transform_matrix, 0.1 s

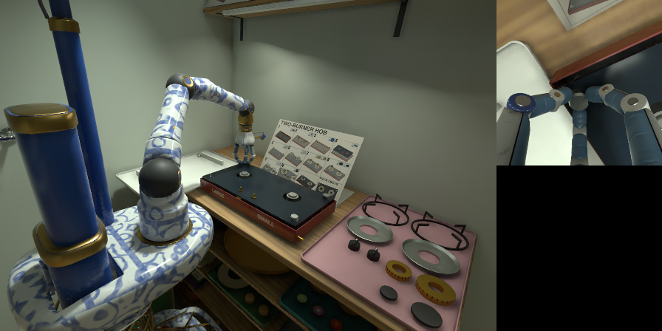R 564 167 87, 1 -1 -100, -83 -56 0, 19, tips 0 -18 146, 16 8 145, -15 9 145. Base. Camera -230 -605 527, 67 63 -38, 70 -72 4
matrix: 0.559 -0.829 0.008 0.564 -0.829 -0.559 -0.007 0.167 0.011 -0.002 -1.000 0.087; gripper: 0.019; thumb: 0.000 -0.018 0.146; index: 0.016 0.008 0.145; middle: -0.015 0.009 0.145
base: 0.000 0.000 0.000

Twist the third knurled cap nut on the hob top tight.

matrix: 0.562 -0.827 0.008 0.563 -0.827 -0.562 -0.006 0.168 0.010 -0.003 -1.000 0.089; gripper: 0.005; thumb: 0.000 -0.001 0.137; index: -0.005 -0.002 0.133; middle: 0.004 -0.007 0.131
